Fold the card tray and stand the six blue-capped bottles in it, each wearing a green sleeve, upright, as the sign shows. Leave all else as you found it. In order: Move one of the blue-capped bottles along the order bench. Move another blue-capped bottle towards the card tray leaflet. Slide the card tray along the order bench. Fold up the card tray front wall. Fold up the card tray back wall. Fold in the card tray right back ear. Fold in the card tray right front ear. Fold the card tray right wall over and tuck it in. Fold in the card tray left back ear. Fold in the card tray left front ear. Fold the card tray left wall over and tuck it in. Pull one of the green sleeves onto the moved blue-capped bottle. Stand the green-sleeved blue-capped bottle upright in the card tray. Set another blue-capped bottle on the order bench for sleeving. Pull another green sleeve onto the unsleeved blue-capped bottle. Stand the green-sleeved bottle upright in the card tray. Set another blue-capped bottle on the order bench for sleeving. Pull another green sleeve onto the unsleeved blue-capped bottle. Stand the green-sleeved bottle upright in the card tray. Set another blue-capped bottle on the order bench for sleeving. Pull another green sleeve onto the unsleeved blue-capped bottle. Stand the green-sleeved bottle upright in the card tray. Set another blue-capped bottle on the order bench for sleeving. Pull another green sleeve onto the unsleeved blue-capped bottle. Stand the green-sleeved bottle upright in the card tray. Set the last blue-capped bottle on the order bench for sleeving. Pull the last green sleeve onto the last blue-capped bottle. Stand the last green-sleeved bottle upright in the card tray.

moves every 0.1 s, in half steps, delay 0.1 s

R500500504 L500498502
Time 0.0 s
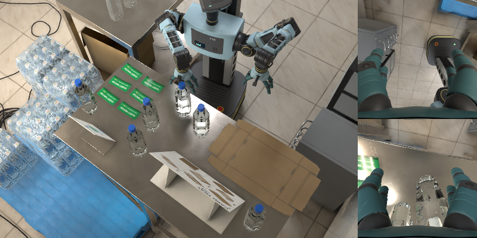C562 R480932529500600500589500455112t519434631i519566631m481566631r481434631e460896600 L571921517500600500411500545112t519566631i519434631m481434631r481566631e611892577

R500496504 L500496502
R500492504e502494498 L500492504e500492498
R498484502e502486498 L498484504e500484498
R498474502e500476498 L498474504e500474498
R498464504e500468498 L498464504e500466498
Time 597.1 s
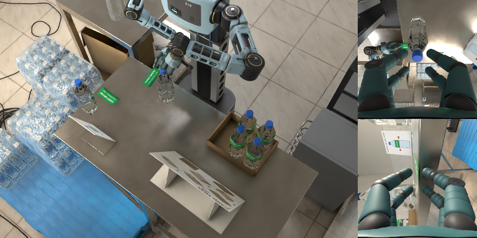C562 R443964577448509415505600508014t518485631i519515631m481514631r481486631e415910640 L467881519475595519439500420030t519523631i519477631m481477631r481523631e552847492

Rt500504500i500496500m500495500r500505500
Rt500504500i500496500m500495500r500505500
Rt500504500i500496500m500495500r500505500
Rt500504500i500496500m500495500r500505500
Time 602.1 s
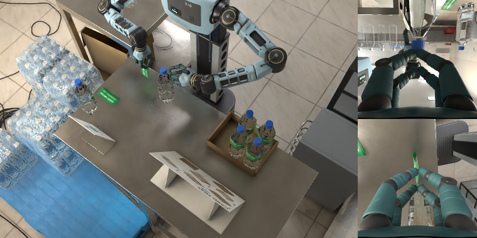C562 R430922556500600499580500560000t518494633i519509633m481507634r481493634e386885618 L467892519427537557438500421000t519504631i519491631m481494631r481507631e581857506

R500394504502624500500e460384468
R500394504502624498500e468376472
R502394502502624498500e474376478
R502396498502622498500e484388480
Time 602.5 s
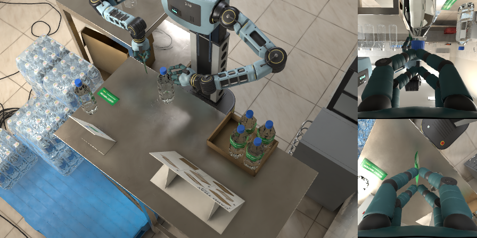C562 R430906556499600499600501499000t518494633i519509633m481507634r481493634e380868612 L467891519427537557438500421000t519504631i519491631m481494631r481507631e581857506

R504398492500618498500e496394476
R506400488500616498500e502408476 Le500502500
R506400486500616500500e506406480
R506402484500614500500e510410482 Lr500497499
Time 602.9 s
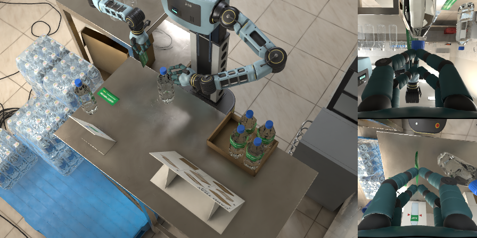C562 R430890555499600499580500440000t518494633i519509633m481507634r481493634e378851609 L467891519427537557438500421000t519504631i519491631m481494631r481507631e581857506

R506402484500614500500e514418482 Lm500503499
R506402484500614500500e518420484
R510402482500614498500e522414488 Lm500503498
R522406466498614496500e530418478
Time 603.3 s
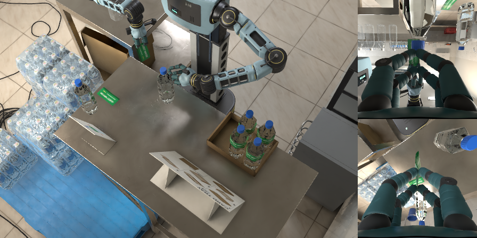C562 R431873552499600500524500403000t518494633i519509633m481507634r481493634e381834606 L467891519427537557438500421000t519504631i519491631m481494631r481507631e581857506

R540412450498614492500e540424462
R552416436496614490500
R560422430494610488500
R568440430492582486500
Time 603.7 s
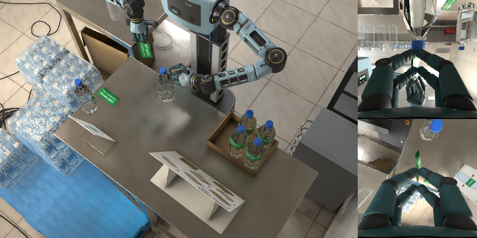C562 R436861546502600500471500404000t518494633i519509633m481507634r481493634e386825601 L467891519427537557438500421000t519504631i519491631m481494631r481507631e581857506

R574460434490548486500
R578476438490520486500
R580486440488506486500
R580488440488502484500e546492452
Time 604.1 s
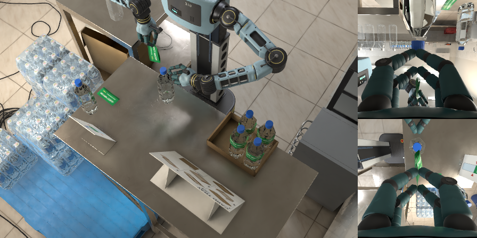C562 R447853534508600495440500420000t518494633i519509633m481507634r481493634e394820593 L468891519427537557438500421000t519504631i519491631m481494631r481507631e581857506

R578490444486500486500
R556492460
R534496478492498494500 Lm500504499
hold
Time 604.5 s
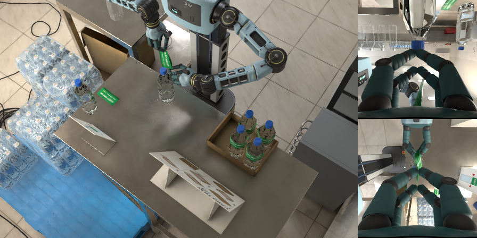C562 R459851525514598489439501421000t518494633i519509633m481507634r481493634e401818586 L468891518427537557438500421000t519504631i519491631m481494631r481507631e581857506

hold
hold
hold
hold
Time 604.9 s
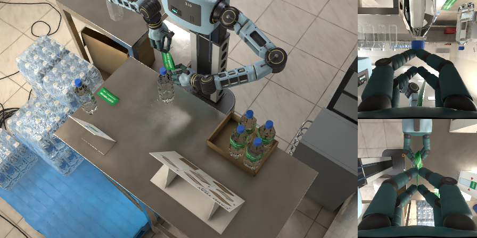C562 R461851524516598488439500421000t518494633i519509633m481507634r481493634e402818585 L467891519427537557438500421000t519504631i519491631m481494631r481507631e581857506

hold
hold
hold
hold
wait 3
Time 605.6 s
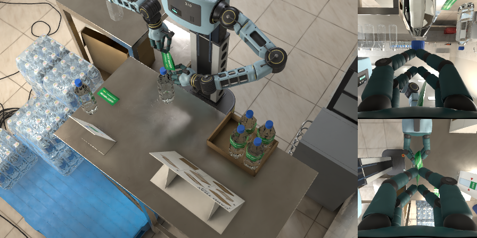C562 R461851524516598488439500420000t518494633i519509633m481507634r481493634e402818585 L468891519427537557438500421000t519504631i519491631m481494631r481507631e581857506

hold
hold
hold
hold
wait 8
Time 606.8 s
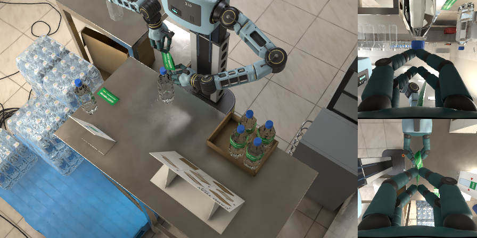C562 R461851524516598488439500420000t518494633i519509633m481507634r481493634e402818585 L468891519427537557438500421000t519504631i519491631m481494631r481507631e581857506

hold
hold
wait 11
R498504510 L498500502
R496510516 L496500498
